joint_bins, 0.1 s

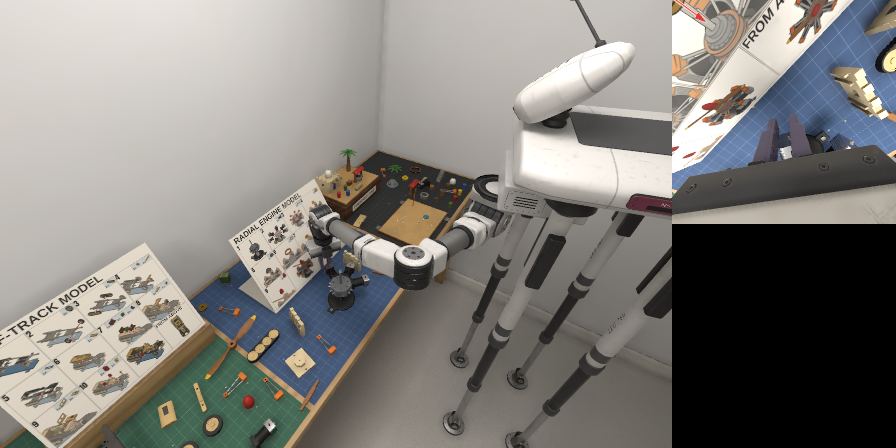R joints -67 96 98 101 85 82 14, 729 150 72, 0 0 -100, -73 -68 0, 16. Torso joints 631. Base. Camera 366 891 965, 30 -70 -65, -93 -36 -3

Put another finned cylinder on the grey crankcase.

127 131 125 128 125 130 128 37 128 128 128 128
